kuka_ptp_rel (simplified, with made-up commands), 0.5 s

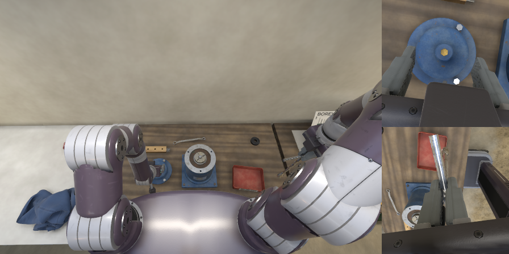R joints 45 4 22 120 0 35 -147, 269 -396 480, 0 0 -100, -98 -21 0, 9. L joints 0 51 81 61 -1 -44 -1, 371 184 126, 52 -1 -85, -3 -100 0, 80. Torso joints 977. Base. Camera 12 -2 1060, 55 -1 -84, -1 -100 0

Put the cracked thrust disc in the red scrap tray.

R: PTP_REL {A1 -0.01, A2 0.13, A3 -0.02, A4 -0.14, A5 0.00, A6 0.06, A7 0.01}
R: GRIP(0.0)
L: PTP_REL {A1 -2.64, A2 -29.16, A3 0.30, A4 24.91, A5 -6.60, A6 4.16, A7 -2.11}
L: GRIP(79.1)
